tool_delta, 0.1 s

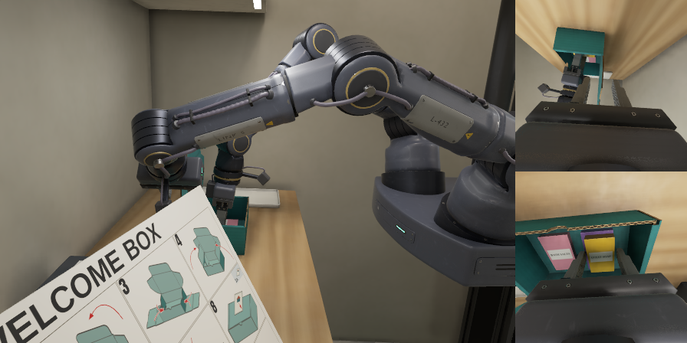R -79 381 880, -12 99 0, -1 0 -100, 57. L -149 250 747, 1 64 77, -100 1 1, 40. Base. Camera 1222, 1 26 97, 100 -4 0

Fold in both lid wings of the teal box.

R498500479500500500507 L500500500 B500500500
